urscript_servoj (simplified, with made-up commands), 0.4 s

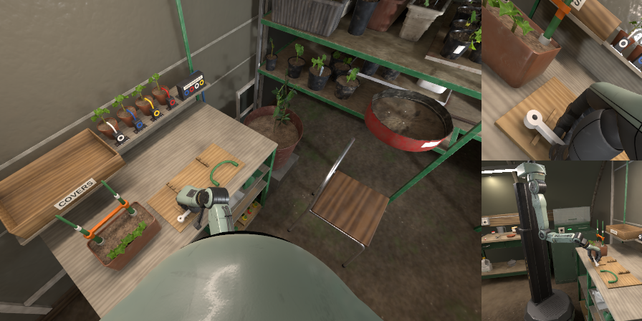R joints -14 -3 97 32 -66 -52, 489 218 37, 5 7 -100, 49 86 9, 7, tips 20 42 148, 28 69 150, 6 66 149, -16 63 145. Torso joints 779. Base. Camera 103 1 929, 58 1 -81, 1 -100 0
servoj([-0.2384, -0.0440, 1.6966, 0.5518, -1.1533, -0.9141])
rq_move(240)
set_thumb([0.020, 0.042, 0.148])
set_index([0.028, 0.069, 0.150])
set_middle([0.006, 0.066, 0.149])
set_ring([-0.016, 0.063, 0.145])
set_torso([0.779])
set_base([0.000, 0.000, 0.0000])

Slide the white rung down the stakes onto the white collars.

servoj([-0.2930, -0.0370, 1.8920, 0.4885, -1.3039, -0.7576])
rq_move(255)
set_thumb([0.021, 0.059, 0.143])
set_index([0.027, 0.059, 0.146])
set_middle([0.006, 0.061, 0.147])
set_ring([-0.015, 0.061, 0.145])
set_base([0.000, 0.000, -0.0003])
